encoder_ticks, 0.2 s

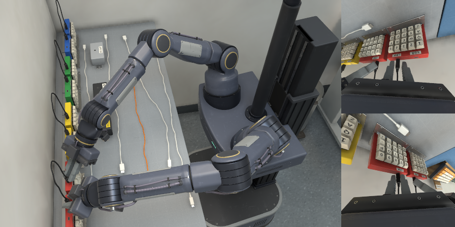R joints -20 63 14 52 -33 33 4, 719 118 128, 58 40 -71, -57 82 1, 12. L joints 20 49 33 62 -22 39 -33, 731 205 130, 58 -39 -71, 55 83 0, 20. Torso joints 439. Base. Camera 581 710 1123, -20 -58 -79, -95 32 0
1818,2762,2203,2635,1669,2426,2098,12,2281,2603,2419,2755,1796,2488,1674,20,439,0,0,2048

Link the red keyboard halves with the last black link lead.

1817,2760,2202,2636,1668,2427,2099,25,2281,2603,2418,2755,1795,2487,1674,21,440,0,0,2048
